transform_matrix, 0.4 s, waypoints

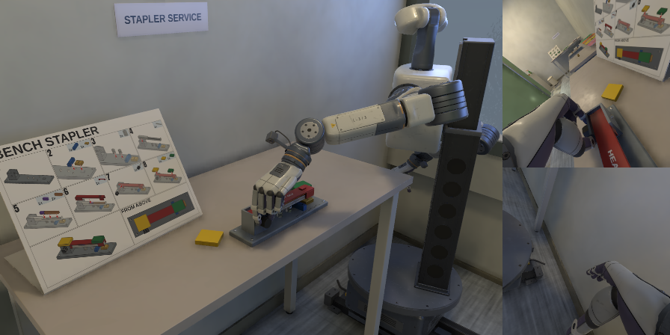R 101 -380 462, 0 0 -100, 97 26 0, 96, tips 15 -12 123, 21 106 124, 4 106 125, -13 107 122, -28 104 102. L 299 808 856, 8 16 -98, -33 -93 -18, 14, tips 15 -26 125, 15 -64 126, 7 -45 62, -10 -43 56, -22 -41 51. Base. Camera -39 1607 1339, 39 -84 -38, -91 -42 0
right matrix: -0.258 0.966 0.002 0.101 0.966 0.258 0.003 -0.380 0.002 0.003 -1.000 0.462; gripper: 0.096; thumb: 0.015 -0.012 0.123; index: 0.021 0.106 0.124; middle: 0.004 0.106 0.125; ring: -0.013 0.107 0.122; little: -0.028 0.104 0.102
left matrix: 0.941 -0.329 0.080 0.299 -0.338 -0.928 0.159 0.808 0.022 -0.176 -0.984 0.856; gripper: 0.014; thumb: 0.015 -0.026 0.125; index: 0.015 -0.064 0.126; middle: 0.007 -0.045 0.062; ring: -0.010 -0.043 0.056; little: -0.022 -0.041 0.051
base: 0.000 0.000 0.000

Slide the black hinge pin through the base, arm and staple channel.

right matrix: -0.258 0.966 0.002 0.101 0.966 0.258 0.003 -0.380 0.002 0.002 -1.000 0.462
left matrix: 0.941 -0.329 0.080 0.294 -0.338 -0.928 0.159 0.809 0.022 -0.177 -0.984 0.885; gripper: 0.029; thumb: 0.016 -0.017 0.124; index: 0.015 -0.074 0.125; middle: 0.007 -0.043 0.072; ring: -0.010 -0.040 0.062; little: -0.021 -0.039 0.058
